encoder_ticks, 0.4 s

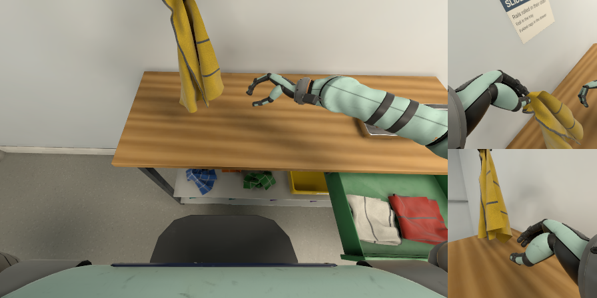R joints 52 65 -54 110 110 -19 21, 491 -84 984, -12 77 -62, 88 37 29, 25, tips 13 21 105, 18 58 105, 4 58 105. L joints 85 61 -37 109 102 -85 75, 518 93 1220, 12 -36 -92, -91 34 -25, 0, tips 14 -37 103, 19 -46 105, 4 -45 104. Torso joints 248. Base. Head 0 55. Camera 126 0 1355, 47 0 -88, 0 -100 0
2635,2789,1431,3302,3303,1831,2284,25,13,21,105,18,58,105,4,58,105,3012,2748,1629,3287,3214,1076,2903,0,14,-37,103,19,-46,105,4,-45,104,248,0,0,2048,2048,2673

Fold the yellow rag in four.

2631,2776,1455,3277,3389,1787,2301,24,13,21,105,18,58,105,4,58,105,3057,2726,1622,3255,3233,1062,2914,0,15,-52,96,17,-34,99,4,-40,102,248,0,0,2048,2047,2673
